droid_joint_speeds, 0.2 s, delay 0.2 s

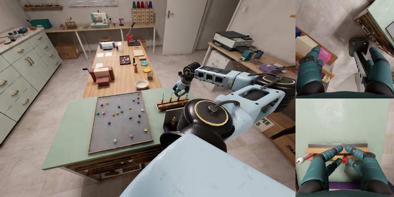R joints 90 126 -105 105 -99 62 -68, 240 -643 109, 19 -16 -97, -66 -75 0, 4, tips 19 -12 131, 19 9 131, -19 15 131, -19 -15 131. L joints 123 70 -96 109 -71 110 -49, 402 318 359, 0 0 -100, 0 -100 0, 112, tips 19 66 131, 19 -66 131, -19 -66 131, -19 66 131. Torso joints 738. Base. Head -54 46. Camera 98 -67 620, 40 -57 -72, -81 -58 0

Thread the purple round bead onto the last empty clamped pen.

[0.01, 0.05, 0.51, 0.09, 0.11, 0.51, 0.03, 0.69, 0.000, 0.000, 0.000, 0.000, 0.000, 0.000, 0.000, 0.000, 0.000, 0.000, 0.000, 0.000, 0.00, 0.00, 0.00, 0.00, 0.00, 0.00, 0.00, 0.00, 0.000, 0.000, 0.000, 0.000, 0.000, 0.000, 0.000, 0.000, 0.000, 0.000, 0.000, 0.000, -0.001, 0.000, 0.000, 0.00, 0.00, 0.00]
